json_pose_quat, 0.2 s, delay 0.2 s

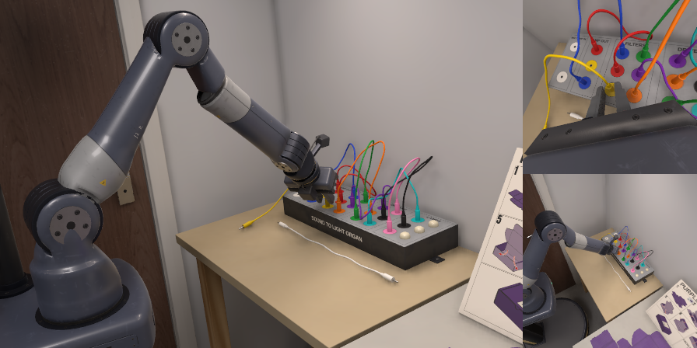R 650 161 82, 55 42 -72, 61 -79 1, 19. Base. Camera 61 -956 554, 34 89 -30, 91 -39 -11
{"arm": {"position": [0.650, 0.161, 0.082], "rotation": [0.116, -0.877, -0.303, -0.354], "gripper": 0.019}, "base": [0.000, 0.000, 0.000]}

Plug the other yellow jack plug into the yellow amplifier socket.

{"arm": {"position": [0.616, 0.159, 0.121], "rotation": [0.109, -0.895, -0.293, -0.318]}}
